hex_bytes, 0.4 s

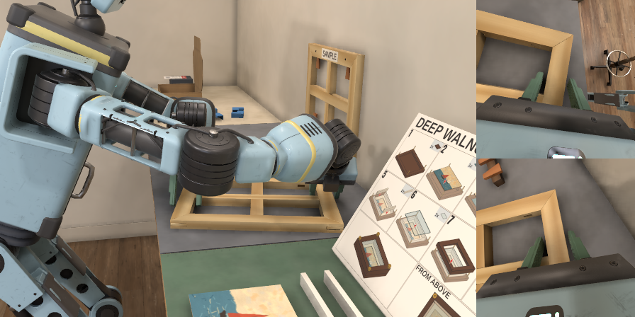R 210 439 1111, 2 79 62, 100 1 -4, 48. L -116 437 1049, -3 82 -58, -100 1 5, 49. Base. Camera 459, 0 30 95, 100 -1 0

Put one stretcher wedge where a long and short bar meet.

8617F768C7F87F381C9048327FD68A80E7F67F98F1800800800
